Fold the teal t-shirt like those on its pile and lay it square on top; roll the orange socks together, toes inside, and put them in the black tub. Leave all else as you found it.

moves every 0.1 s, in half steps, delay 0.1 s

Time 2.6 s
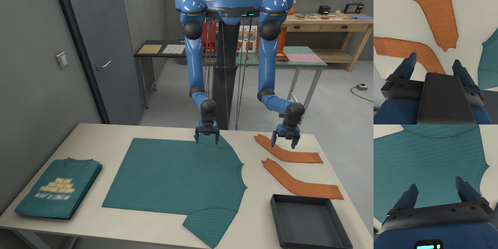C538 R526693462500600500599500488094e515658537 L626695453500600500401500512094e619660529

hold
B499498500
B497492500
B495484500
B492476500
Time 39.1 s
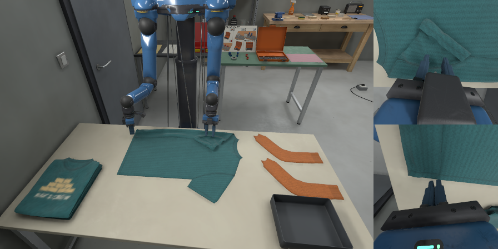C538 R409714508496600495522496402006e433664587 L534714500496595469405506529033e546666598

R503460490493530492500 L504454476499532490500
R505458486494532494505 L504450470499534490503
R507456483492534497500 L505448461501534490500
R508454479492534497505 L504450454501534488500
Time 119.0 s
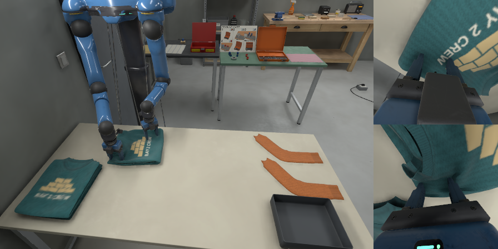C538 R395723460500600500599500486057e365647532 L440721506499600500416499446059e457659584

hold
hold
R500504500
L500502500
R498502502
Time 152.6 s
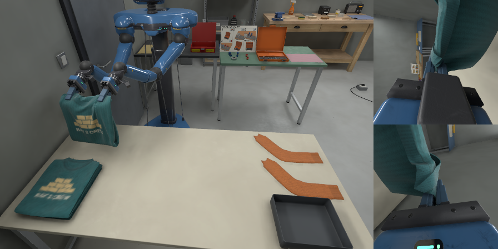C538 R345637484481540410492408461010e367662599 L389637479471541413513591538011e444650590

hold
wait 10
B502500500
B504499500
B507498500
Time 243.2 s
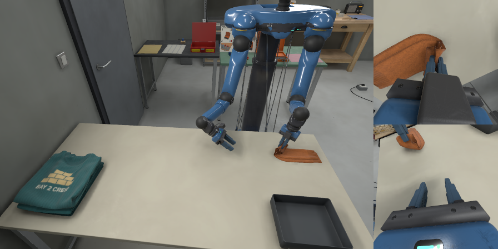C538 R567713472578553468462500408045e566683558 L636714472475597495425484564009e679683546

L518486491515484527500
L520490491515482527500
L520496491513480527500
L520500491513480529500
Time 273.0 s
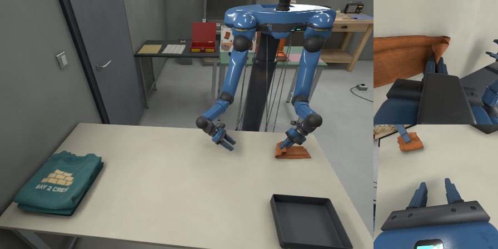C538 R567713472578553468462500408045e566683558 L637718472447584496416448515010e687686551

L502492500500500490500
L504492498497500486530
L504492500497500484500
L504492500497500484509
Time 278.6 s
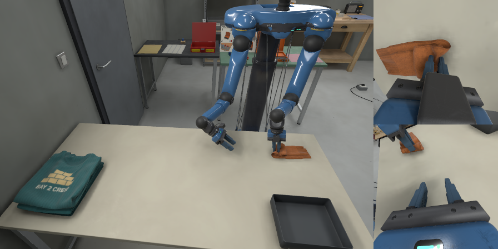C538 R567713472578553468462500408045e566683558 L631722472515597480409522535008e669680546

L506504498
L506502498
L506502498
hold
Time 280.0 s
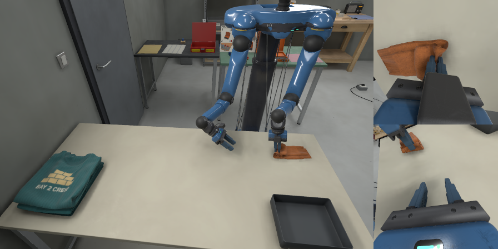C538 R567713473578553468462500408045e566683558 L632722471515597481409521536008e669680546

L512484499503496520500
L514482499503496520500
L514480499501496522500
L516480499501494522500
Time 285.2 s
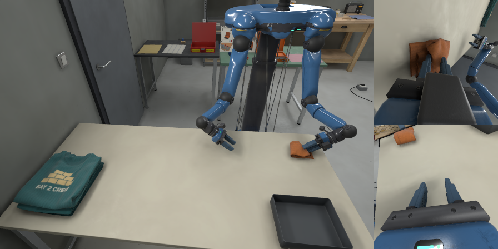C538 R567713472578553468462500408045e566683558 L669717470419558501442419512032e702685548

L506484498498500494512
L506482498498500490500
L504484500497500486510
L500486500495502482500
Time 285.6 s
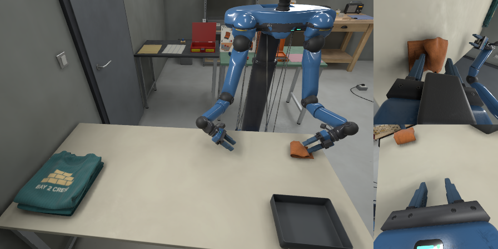C538 R567713472578553468462500408045e566683558 L670714469421562500439422512053e701685548

L494488500495502476510
L492490502493500472500
L490494502493500472507
L490496502493502472500
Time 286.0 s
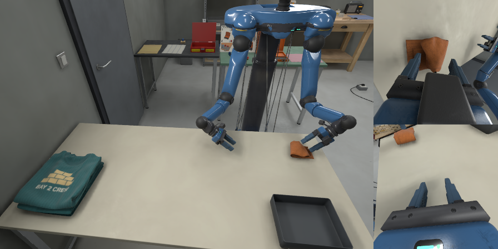C538 R567713472578553468462500408045e566683558 L670711470433575498426434516073e699685548

L490498502493502470505
L490502502493500472500
L490502502493500474504
L492504502493502476500
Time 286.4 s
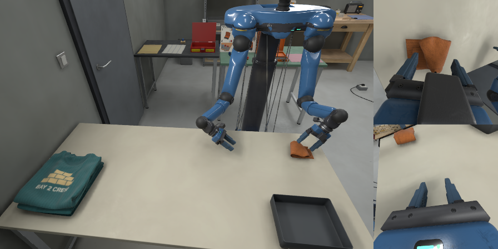C538 R567713472578553468462500408045e566683558 L667711470451587493414453520085e695686550

L492504502493502478500
L492504502495500482500
L494504502495500486500
L496502502498500492500
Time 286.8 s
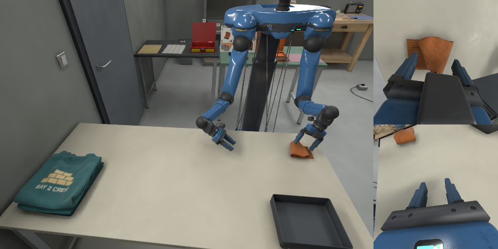C538 R567713472578553468462500408045e566683558 L666712471466593489408469522089e692686551

hold
L500500500
hold
hold
hold
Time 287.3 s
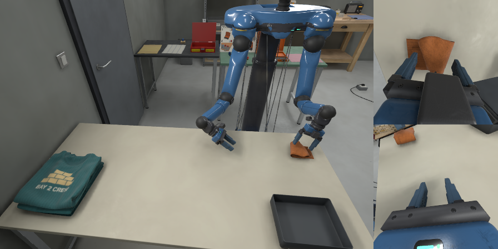C538 R567713472578553468462500408045e566683558 L665713471469594488407472523089e692686552

L496500500496500492505
L490500502491498484500
L488500503487496481500
L488502503485496479500
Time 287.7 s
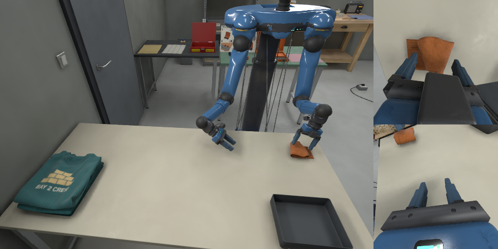C538 R567713472578553468462500408045e566683558 L664713471476596484405480523093e690687553

L488504503483496475500
L488506503483494473500
L492508502485496477500
L496508502487498483500
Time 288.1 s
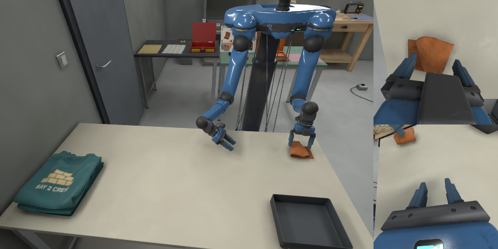C538 R567713472578553468462500408045e566683558 L661714471495596471402501520094e688688558

L498514502491498488500
L498520500496498492500
L500524500498498496500
L500524500498500498500
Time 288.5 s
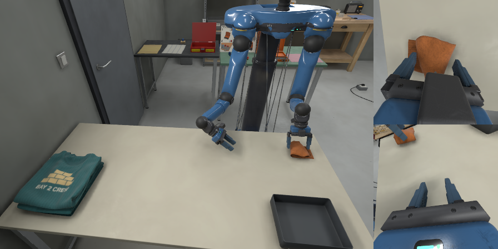C538 R567713472578553468462500408045e566683558 L661717471504594466402511519094e687689561

L500522500498500498500
L500520502498500498500
hold
L500502500
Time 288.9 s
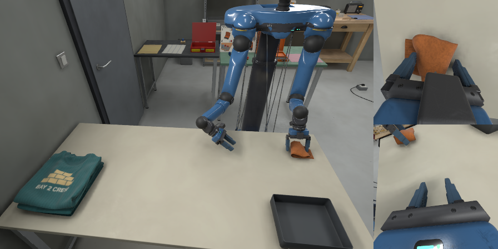C538 R567713472578553468462500408045e566683558 L661722472505593464402512518094e687689563

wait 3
L502500500500500500497
L506500498500500498500
L508500496
L506500496500498498500
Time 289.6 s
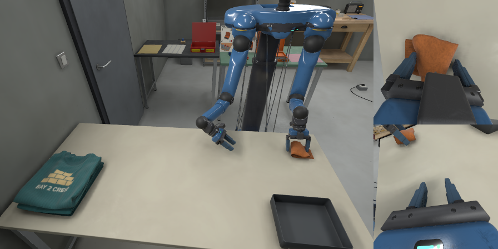C538 R567713472578553468462500408045e566683558 L662722471506593464403513518094e688689563

L506500498500498498497
L506500498500500498500
L508500498500500498497
L508500496
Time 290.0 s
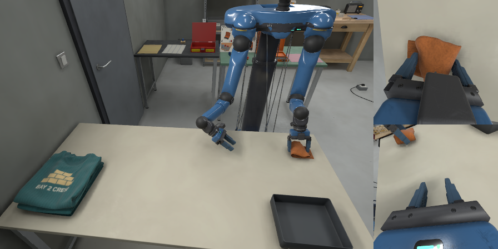C538 R567713472578553468462500408045e566683558 L663722470507593464403514518088e687689563

L508500496500500498497
L506500498
L504500498500500498497
hold
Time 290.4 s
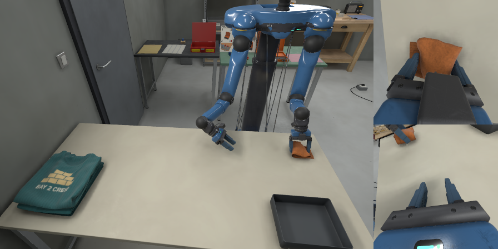C538 R567713472578553468462500408045e566683558 L664722470508593464403515518082e688689563

L500500500500500500497
hold
L502500500498500500497
hold
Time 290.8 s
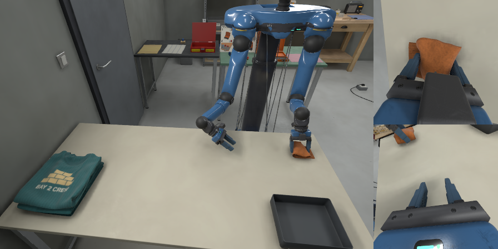C538 R567713472578553468462500408045e566683558 L664723470508593464403516518076e687689562

L500500500500500500497
L500500500
L500500500500500500497
hold
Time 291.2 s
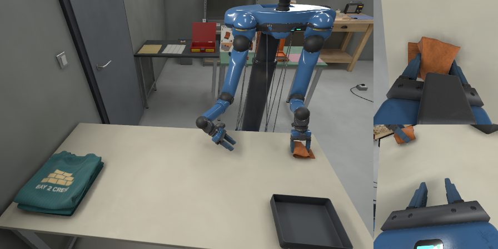C538 R567713472578553468462500408045e566683558 L665723469508593464403516518070e688689563

L500500500500500500497
hold
L500498500500500500497
hold
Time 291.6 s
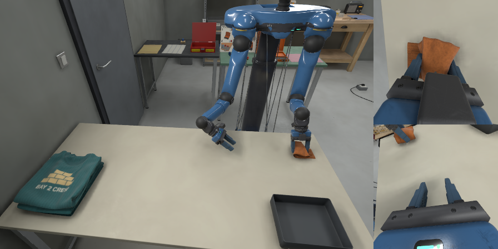C538 R567713472578553468462500408045e566683558 L665723469508593464403516518064e688689563

L500500500500500500497
hold
L500500500500500500497
hold
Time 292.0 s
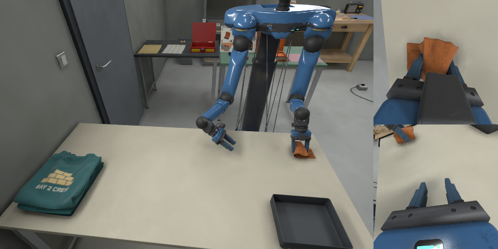C538 R567713472578553468462500408045e566683558 L665723469508593464403516518058e688689563

L500498500500500500497
hold
L500500500500500500497
hold
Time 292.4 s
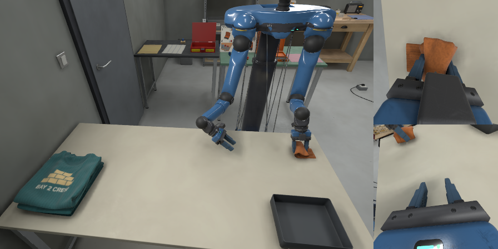C538 R567713472578553468462500408045e566683558 L665723469508593464403516518053e688689562

L502500502500500500497
hold
L500500500500500500497
hold
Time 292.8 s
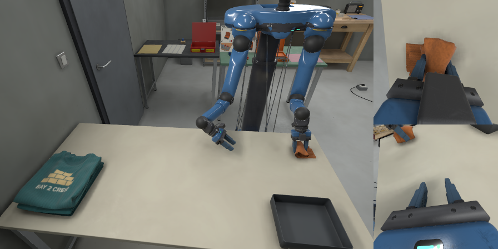C538 R567713472578553468462500408045e566683558 L665723470508593464403516518047e688689563

L500498500500500500497
hold
L500500500500500500497
hold
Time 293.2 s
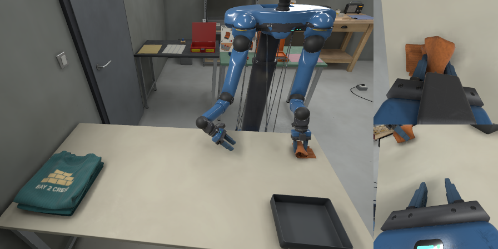C538 R567713472578553468462500408045e566683558 L665722469508593464403516518041e688689563

L500500500500500500497
hold
L500500500500500500497
hold
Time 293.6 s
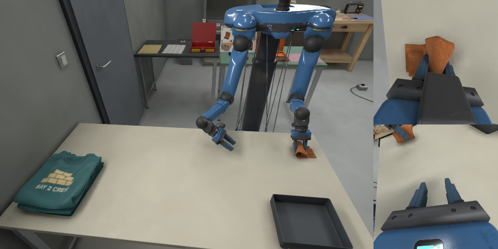C538 R567713472578553468462500408045e566683558 L665723469508593464403516518036e688689563

L500500500500500500497
hold
L502500500500500500497
hold
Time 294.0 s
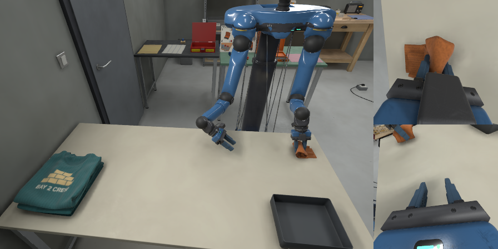C538 R567713472578553468462500408045e566683558 L664723469508593464403516518031e688689562

L500500502500500500497
hold
L500500500500500500497
hold
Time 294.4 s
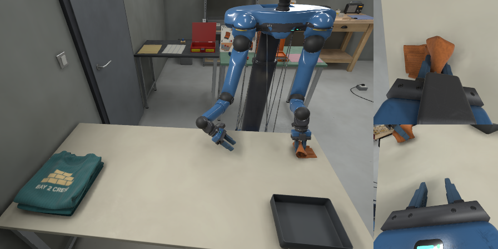C538 R567713472578553468462500408045e566683558 L665722470508593464403516518027e688689563

L500500500500500500497
hold
L500500500500500500497
hold
L500500500500500500497
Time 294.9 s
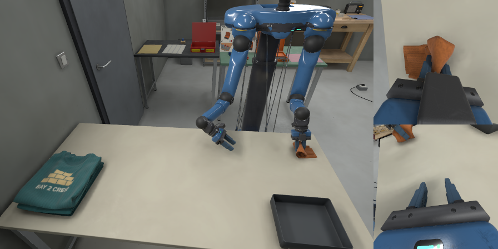C538 R567713472578553468462500408045e566683558 L665722469508593464403516518022e688689563

hold
L502500500500500500497
hold
L500502500500500500497
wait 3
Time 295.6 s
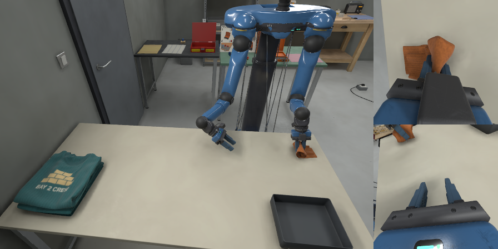C538 R567713472578553468462500408045e566683558 L665723469508593464403516518021e688689563

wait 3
L502488500500500504500
L504476500500500508500
L506470498501500512497
L504468496501500514500
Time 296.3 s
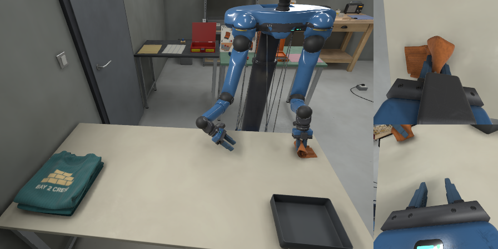C538 R567713472578553468462500408045e566683558 L665719469504593464402512518021e688689562

L502464494501498516500
L502460492503498516500
L499456486501498514500
L497452480497498512497
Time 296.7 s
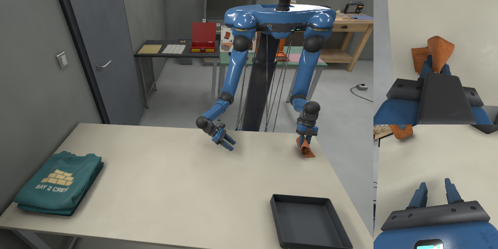C538 R567713472578553468462500408045e566683558 L666711468494593465402500517021e689689560

L493450472497498512500
L490448462497496514500
L490450456497496514500
L490454450497498514500
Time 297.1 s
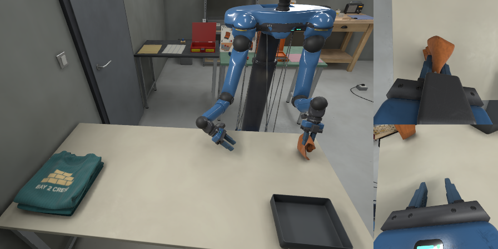C538 R567713472578553468462500408045e566683558 L664700461486591462402491515021e688686552

L487462447497498512500
L487470447496496508500
L485476445496496506500
L483478441496498506500
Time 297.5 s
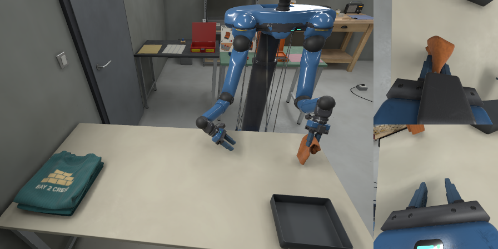C538 R567713472578553468462500408045e566683558 L661693449480589460402484513021e687682541

L481480439496498506500
L481482439496498504497
L481484439494498504500
L481486439494496504500
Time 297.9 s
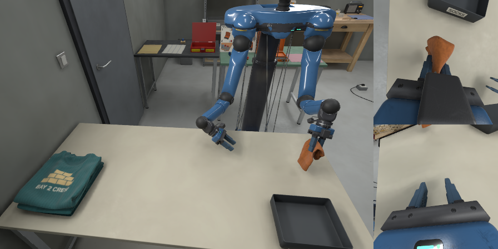C538 R567713472578553468462500408045e566683558 L657689435477587457403480513021e685676531

L481490439496496504500
L481492441496498504500
L481492445496498504500
L481494449
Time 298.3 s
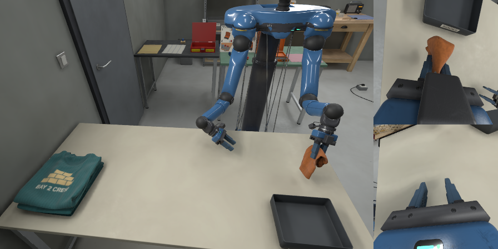C538 R567713472578553468462500408045e566683558 L653687422475586454403478511021e683668522

L484496455498498504500
L488498463
L495498478498500502500
L498498494
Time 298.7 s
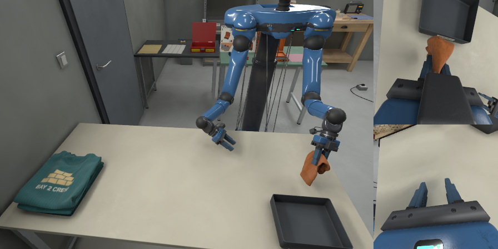C538 R567713472578553468462500408045e566683558 L649686413474585454403476510021e681661515

hold
hold
L500500500
hold
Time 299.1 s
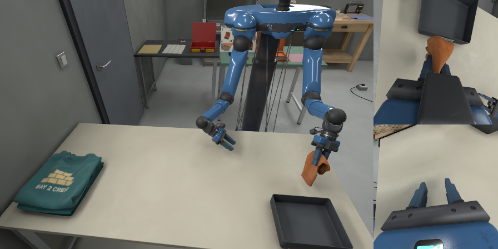C538 R567713472578553468462500408045e566683558 L649686412474584453404476511021e681661514

hold
hold
hold
hold
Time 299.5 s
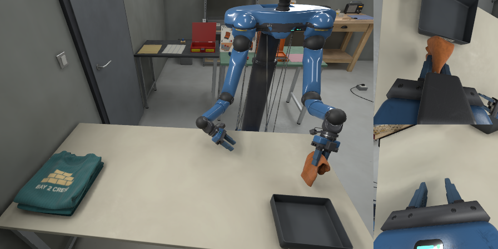C538 R567713472578553468462500408045e566683558 L649686412474584453404476511021e681660514

hold
hold
hold
hold
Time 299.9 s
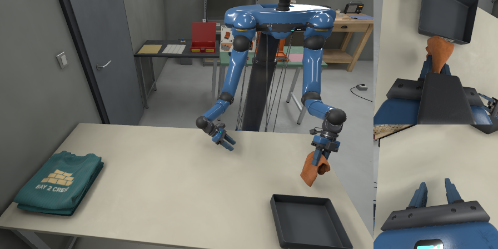C538 R567713472578553468462500408045e566683558 L649686412474584453404476511021e681661514

hold
hold
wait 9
L502498500
L508498502 B500499499
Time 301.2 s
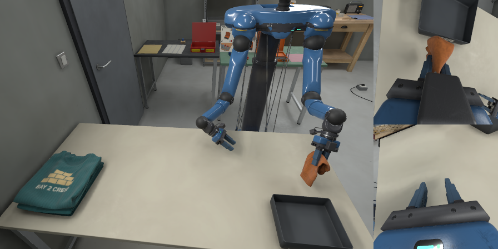C538 R567713472578553468462500408045e566683558 L649686412474584453404476511021e681661514

L516498503500498500500 B501497497
L524500503 B502494495
L530500502500496500500 B502492494
R498500500 L538500504 B502490493
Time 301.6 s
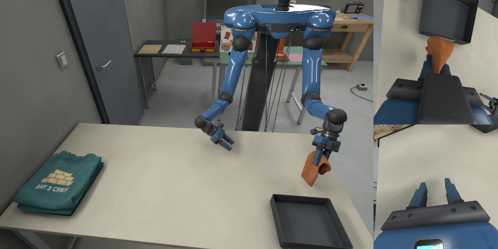C538 R564713473578553467461500408045e564683558 L650686412474584453404476511021e680661514

L547500507500496500500 B502489491
L555498508500496500500 B503487490
L559498508500496500500 B503486489
L561500507500494500500 B503485489
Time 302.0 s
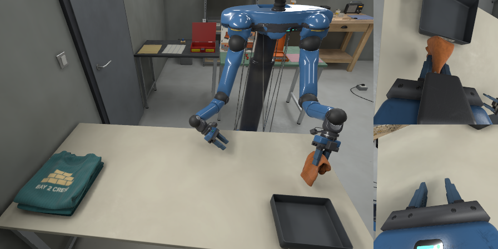C538 R555713475577553465458500409045e558683560 L650686412474584453404476511021e677664514

L561502506500494500500 B503485488
L563498506500496500500 B504485488
L561498507500496500500 B504486488
L559500507500494500500 B503486489
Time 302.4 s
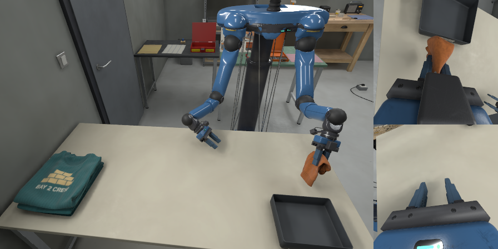C538 R543713477576553462455500411045e549683562 L650686412474584453404476511021e673666514

L555500507 B503487490
L549498507500496500500 B503488491
L541498504 B502490492
L535500503500498500500 B501492493
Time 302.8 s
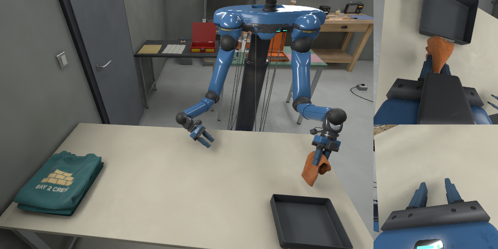C538 R534713479575553460452500412045e542683564 L650686412474584453403476510021e670668513

L527500504500498500500 B501494495
L519500503 B501496497
hold
B501500499
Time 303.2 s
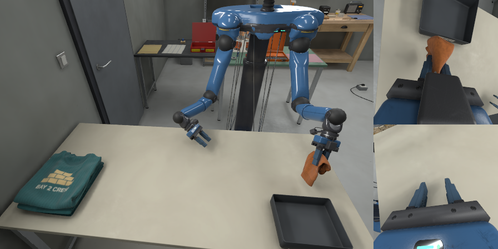C538 R530713480574553459451500413045e539683565 L650686412474584453403476511021e668669513

L503500504500498502500 B501500498
L509498505 B502500496
L515498507500498500500 B502501494
L518498511500496500500 B503501492
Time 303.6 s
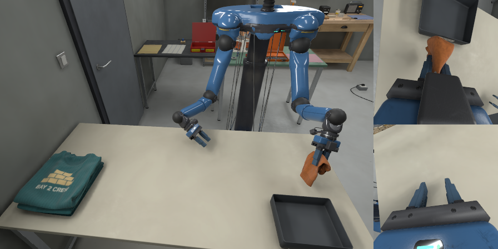C538 R529713481574553458450500413045e538683565 L650686412474584453404476511021e667669513

L525502514500496500500 B504501491
L531500514500496500500 B505501489
L534500516500494500500 B505501487
L536498517500494500500 B506501486
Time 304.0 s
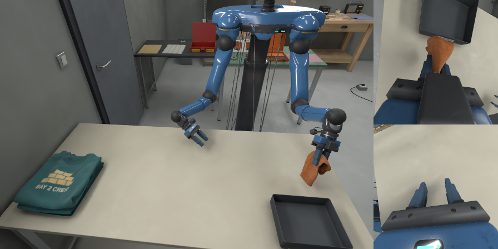C538 R525713482572553456448500415045e537683566 L650686412474584453404476511021e667671512

L540500522500494500500 B507501485
L544500523500494500500 B507501483
L547500524500492500500 B507502482
L550500526500492502500 B508502481
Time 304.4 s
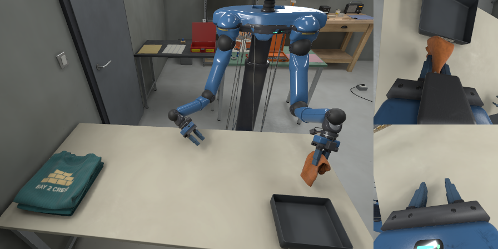C538 R519713484570553452444500417045e536683567 L650686412474584452403476511021e666674511

L555500527501492502500 B509502480
L556500528502492499500 B509502479
L555500529502490499500 B509502478
L558500530500490500500 B509501477
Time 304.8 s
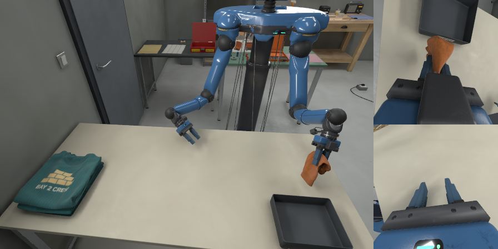C538 R512713486567553448439500421045e534683569 L650686412474584453404476511021e665677509

L561498530500490500500 B510502477
L562498531500490500500 B510502476
L561500532500490500500 B510502476
L563502533500490500500 B510502476
